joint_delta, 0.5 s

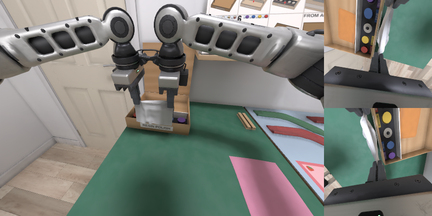R joints 109 13 -83 88 98 -101 -6, 440 -8 183, 17 -3 -99, 98 -14 17, 2. L joints 111 33 -87 97 101 -96 -33, 457 109 182, 17 -3 -99, -97 15 -17, 2. Torso joints 273. Base. Head 3 33. Camera 129 5 366, 84 4 -55, 5 -100 0

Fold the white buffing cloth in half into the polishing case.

R497477448378373576383502 L478441475363380597412499 B500500500 E500500
